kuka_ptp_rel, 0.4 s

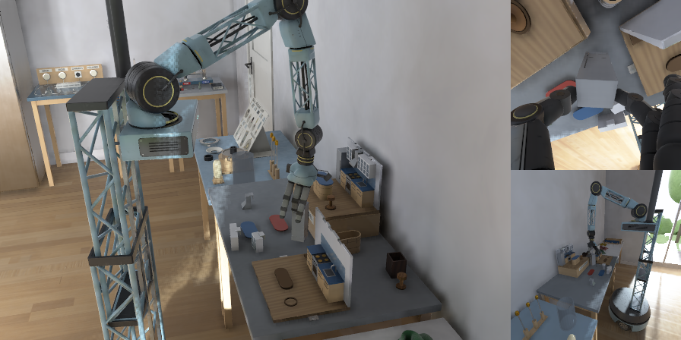R joints -24 60 -5 116 50 13 87, 524 196 177, -12 7 -99, -42 -91 -1, 50, tips 0 -38 176, 30 106 171, 0 36 178, -30 103 172. Torso joints 896. Base. Camera 301 -1463 1046, 3 92 -40, 100 -5 -3

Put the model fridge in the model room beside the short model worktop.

PTP_REL {A1 -0.45, A2 -0.90, A3 -0.44, A4 0.56, A5 -0.13, A6 0.48, A7 0.32}
GRIP(35.7)
SET_index({index_x 0.0, index_y -3.5, index_z 1.8})
SET_ring({ring_x 0.0, ring_y -2.0, ring_z 1.3})
